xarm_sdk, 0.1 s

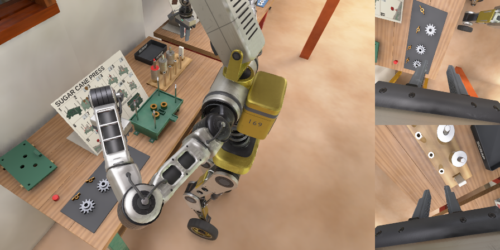R 418 -459 233, 0 0 -100, 90 -44 0, 30. L 330 319 307, 1 0 -100, -100 1 -1, 42. Base. Camera -20 646 975, 20 -58 -79, -92 -38 5
right.set_servo_cartesian([418.5, -458.7, 232.5, 180.0, 0.0, 64.1])
right.set_gripper_position(230)
left.set_servo_cartesian([329.7, 318.9, 307.2, -179.7, -0.2, -90.6])
left.set_gripper_position(322)
base.move(0.0, 0.0, 0.0)

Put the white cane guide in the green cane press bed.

right.set_servo_cartesian([425.4, -469.9, 222.5, 180.0, 0.0, 55.1])
left.set_servo_cartesian([330.4, 319.5, 307.2, -179.8, 0.0, -90.6])
